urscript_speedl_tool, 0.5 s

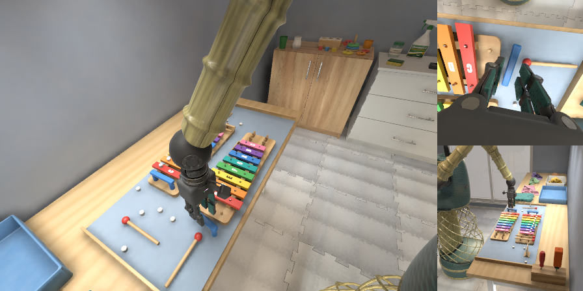R -68 492 307, 0 100 1, -67 1 -74, 32. Base. Camera 581, -3 64 77, 100 5 0

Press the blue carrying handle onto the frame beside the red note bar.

speedl(in_tool([-0.001, 0.005, 0.032, 0.00, 0.02, 0.00]), a=5)
rq_move(181)
set_base([0.000, 0.000, 0.000])
